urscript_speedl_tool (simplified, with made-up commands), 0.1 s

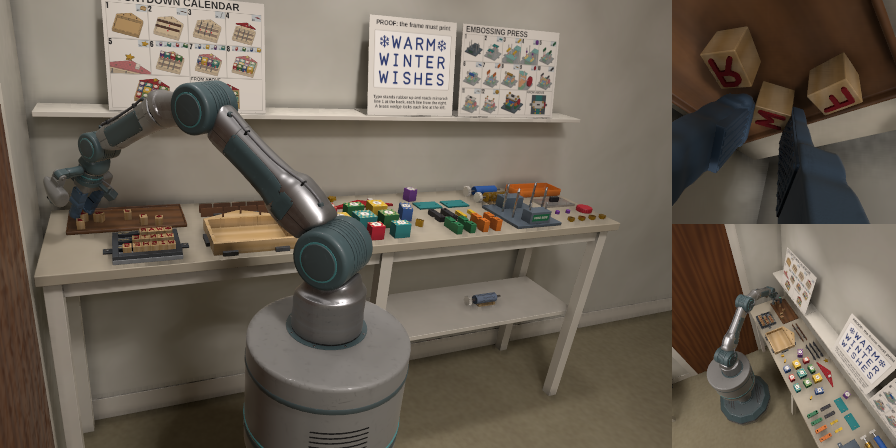R -666 577 1316, -43 87 25, -49 0 -87, 23. Base. Camera 609, 3 38 92, 100 -9 0

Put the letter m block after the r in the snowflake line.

speedl(in_tool([-0.020, 0.000, -0.033, 0.00, 0.00, 0.00]), a=5)
rq_move(201)
set_base([0.000, 0.000, 0.00])
